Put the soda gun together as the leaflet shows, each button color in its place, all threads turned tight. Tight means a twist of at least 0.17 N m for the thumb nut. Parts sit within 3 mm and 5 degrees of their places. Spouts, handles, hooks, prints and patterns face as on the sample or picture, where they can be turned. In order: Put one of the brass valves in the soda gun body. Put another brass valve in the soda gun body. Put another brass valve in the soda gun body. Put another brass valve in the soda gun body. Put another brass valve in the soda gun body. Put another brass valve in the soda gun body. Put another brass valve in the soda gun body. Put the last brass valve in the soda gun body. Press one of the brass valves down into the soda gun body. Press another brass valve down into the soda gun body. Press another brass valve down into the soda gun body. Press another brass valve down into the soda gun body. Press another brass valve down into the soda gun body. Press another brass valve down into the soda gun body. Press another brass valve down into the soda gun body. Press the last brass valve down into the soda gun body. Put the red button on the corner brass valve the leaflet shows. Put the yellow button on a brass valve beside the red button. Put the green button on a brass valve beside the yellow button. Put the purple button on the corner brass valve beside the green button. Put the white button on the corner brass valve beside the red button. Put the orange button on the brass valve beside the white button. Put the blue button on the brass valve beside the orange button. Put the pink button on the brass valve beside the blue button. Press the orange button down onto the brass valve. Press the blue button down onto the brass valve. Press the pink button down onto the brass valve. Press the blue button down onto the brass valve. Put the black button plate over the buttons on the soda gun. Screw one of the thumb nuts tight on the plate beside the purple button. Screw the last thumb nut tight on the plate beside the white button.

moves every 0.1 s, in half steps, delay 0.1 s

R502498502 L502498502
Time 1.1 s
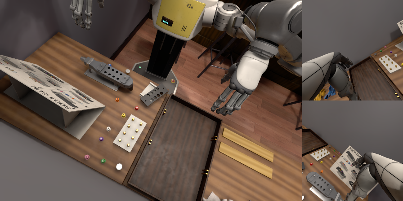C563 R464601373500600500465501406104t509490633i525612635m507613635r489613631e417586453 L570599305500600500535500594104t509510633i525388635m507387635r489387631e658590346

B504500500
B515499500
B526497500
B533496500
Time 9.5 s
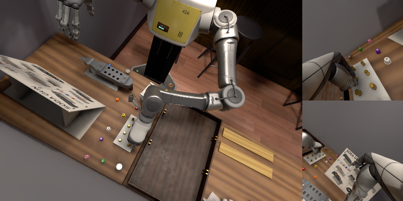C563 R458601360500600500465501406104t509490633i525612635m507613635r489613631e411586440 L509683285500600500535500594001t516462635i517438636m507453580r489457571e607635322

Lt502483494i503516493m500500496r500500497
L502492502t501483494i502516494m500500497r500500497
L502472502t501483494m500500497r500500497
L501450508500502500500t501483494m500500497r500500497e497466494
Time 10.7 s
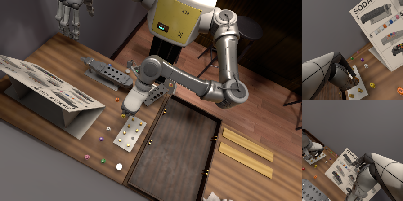C563 R457601360500600501465501406104t509490633i525612635m507613635r489613631e411586440 L500661312500600500548501588000t517461634i517439635m507452568r489454561e602624320

R504498502 L470480604502512500500t501483494e447492507
L468478601500512500500t501483494e445490509
L468478601500512500500t501483494e439488512
L470480602502512500500t501484494e438486514
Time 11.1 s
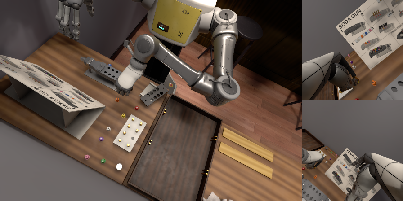C563 R458600360500600501465501406104t509490633i525612635m507613635r489613631e411585440 L492656336500600499556501583000t517461634i518439635m507451568r489453560e588621322

L471484600502512500500t501484494
L473492590500510500500t501484494
L484512561500506500500t501484494
L495524530502504500500t501484495
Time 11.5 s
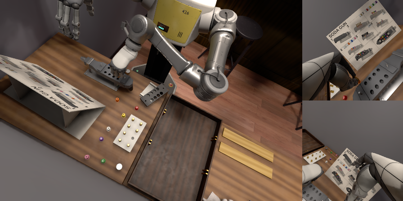C563 R457600360500600500465501406104t509490633i525612635m507613635r489613631e411586439 L486656354500600499562500579000t517461634i518439635m507451568r489453560e576620326

L501518508502502500500t501484495
Lt501484495
Lt501484494
L502498502t501484494
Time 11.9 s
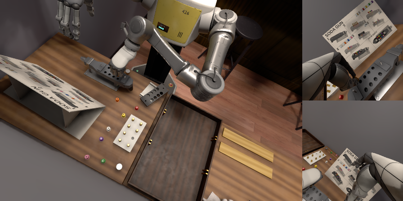C563 R458601360500600501465501406104t509490633i525612635m507613635r489613631e411586439 L486658355500600500562500578000t517461634i518439635m507451568r489453560e576622326

L502502502t501484494
L502516500t501484494
L504528500t501484494
L504526500t501484494
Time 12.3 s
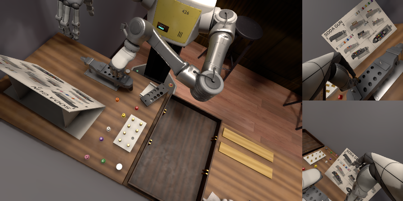C563 R458601360500600500465501406104t509490633i525612635m507613635r489613631e411586440 L486661355500600500562500578000t517461634i518439635m507451568r489453560e576623326

L502516502t501484495
L502508502t501484495
L502504502t501484495
L500502498t501484494
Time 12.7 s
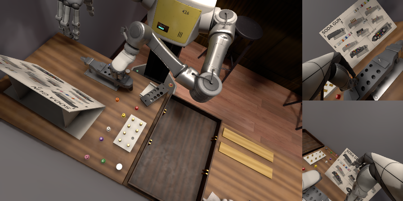C563 R458600360500600500465501406104t509490633i525612635m507613635r489613631e411586440 L486664355500600500562500578000t517461634i518439635m507451568r489453560e576626326

L500504496t501484494
L502504498t501484494
L504506502t501484495
L504504504t501484495
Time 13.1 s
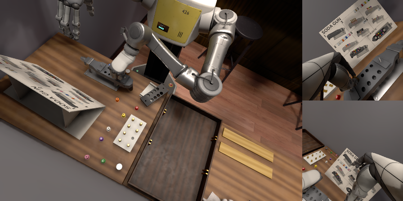C563 R458601360500600500465501406104t509490633i525612635m507613635r489613631e411586439 L485664354500600500562500578000t517461634i518439635m507451568r489453560e576626326

L504504504t501484495
Lt501484495
Lt501484494
L504506502t501479492i503522491
L504510502t503472488i505529486
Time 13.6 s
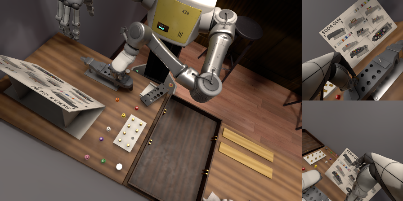C563 R458601360500600500465501406104t509490633i525612635m507613635r489613631e411586440 L486664355500600500562500578000t517460634i518438635m507451568r489453560e576626326

L504512502t503472488i505530485
Lt503472488
Lt503472488
Lt502472487
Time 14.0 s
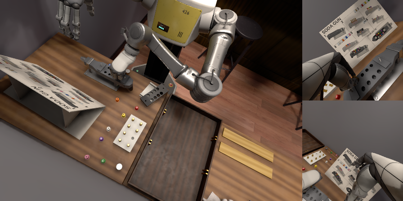C563 R458600360500600500465501406104t509490633i525612635m507613635r489613631e411586440 L486665355500600500562500578000t517460634i517438635m507451568r489453560e576627326

Lt502472487
L504508504t502475489i505527487
L502498504t501479492i504525489
L502486502t501481493i504523490
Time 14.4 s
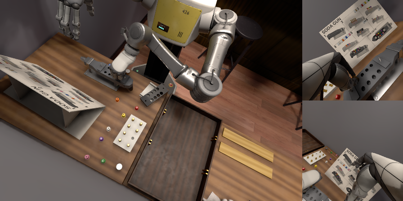C563 R458601360500600500465501406104t509490633i525612635m507613635r489613631e411586440 L486665355500600500562500578000t517459633i518438636m507451568r489453560e576626326

L502472502t501482493i502521491
L502466502t501482494i500520492
L504478502t501483494i502519492
Lt501483494
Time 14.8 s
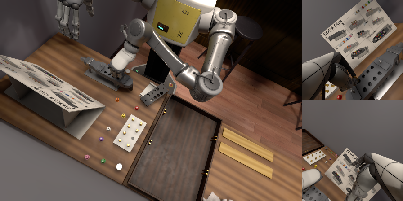C563 R457600360500600500465501406104t509490633i525612635m507613635r489613631e411586439 L485660355500600500562500578000t517461634i517439635m507451568r489453560e576624326

Lt501483494i503518493
L502498500t501483494i502517493
Lt501483494
Lt501483494
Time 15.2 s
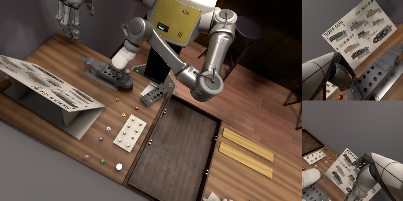C563 R458601360500600501465501406104t509490633i525612635m507613635r489613631e411586439 L486659355500600500562500578000t517461634i517439635m507451568r489453560e576623326

L504506504494500501500t501484494
L506516505490500503500t501484494
L504520504492500503500t501484494e498506502
L504518502t501483494
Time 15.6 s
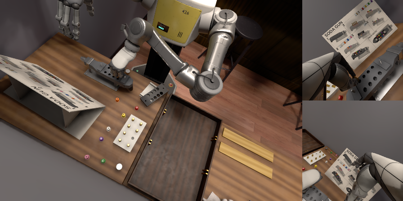C563 R458600360500600500465501406104t509490633i525612635m507613635r489613631e411586439 L486662355499600496562504578000t517461634i517439635m507451568r489453560e575624326

L504512500t501483494
L504508500t501483494
L500502500t501483494
L498500498t501484494
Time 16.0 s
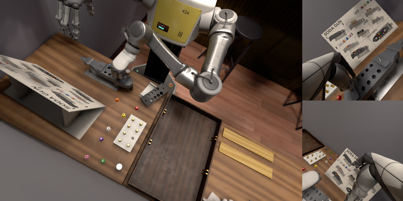C563 R458601360500600501465501406104t509490633i525612635m507613635r489613631e411586440 L486664355499600495562505578000t517461634i517439635m507451568r489453560e576625326

L500500498t500484494
L504502502t500483494
Lt501483495i503516494
L504502502t500483495
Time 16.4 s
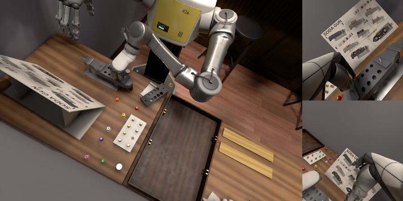C563 R458600360500600500465501406104t509490633i525612635m507613635r489613631e411586440 L486665355499600495562505578000t517461634i517439635m507451568r489453560e576625326

Lt500483494
Lt500484494
Lt500483494i502518493
L504506500t501475490i504526488
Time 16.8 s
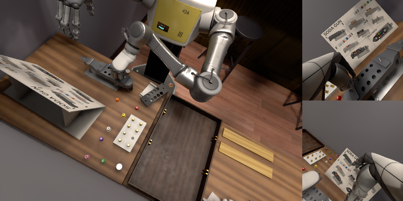C563 R458600360500600500465501406104t509490633i525612635m507613635r489613631e411586440 L486664355498600495562505578000t517461634i518439636m507451568r489453560e576626326

L504512500t502473489i505527487
L504516502t502473489
L504520502t502473489i505527487
L504520502t502473489
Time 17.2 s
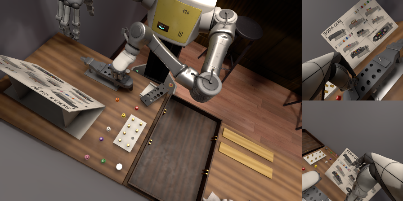C563 R458600360500600500465500406104t509490633i525612635m507613635r489613631e411586440 L486665355498600495562505578000t517460634i518439635m507451568r489453560e576626326

Lt502473489
Lt503473488
Lt503473488
Lt503476490i505525489
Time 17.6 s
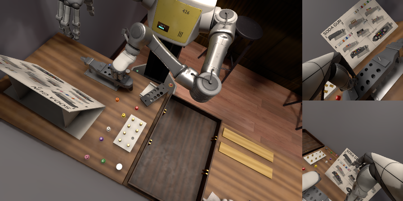C563 R458600360500600500465501406104t509490633i525612635m507613635r489613631e411586440 L486666355498600495562505578000t517460634i517439635m507451568r489453560e576627326

L502508500t501489497i502512496
L502500500t500501500i500501500
L502498500i500499500
L502496502
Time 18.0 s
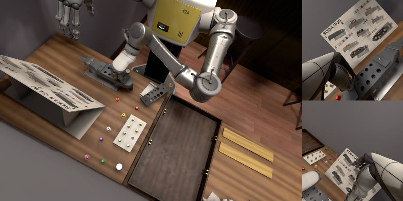C563 R457601360500600500465501406104t509490633i525612635m507613635r489613631e411586440 L486666355498600495562505578001t516462634i517438636m507451568r489453560e576627326

L502480500t500500499i500499500
L504458498500498500500t500501500i500498500
L514444477500492500500t499504500i499494500m500501502r500501502
L527442448502488500500t499505501i499493500m500499504r500502505e534460485
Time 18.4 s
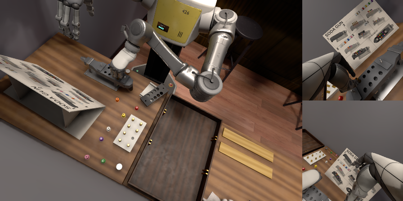C563 R458600360500600500465501406104t509490633i525612635m507613635r489613631e411586440 L486660354499600495561504579003t516464634i517436636m507451568r489453560e575624326

L540456421502486500500m500501505r500501506e558474479
L549478406502484500500t500502500m500501508r500501506e566490480
L552500400502484498500r500501505
L549516402502484498500t500501500m499499504r500502504
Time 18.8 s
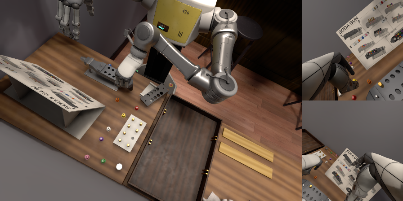C563 R458600360500600500465501406104t509490633i525612635m507613635r489613631e411585439 L494653337499600497552503585010t515468634i516430636m507453576r489455568e586619323

L547532408502484500500m499500502
L546546412502484500500m500500502
L542558418502484500500m500500502r500500501
L539566425502484500500m500500502
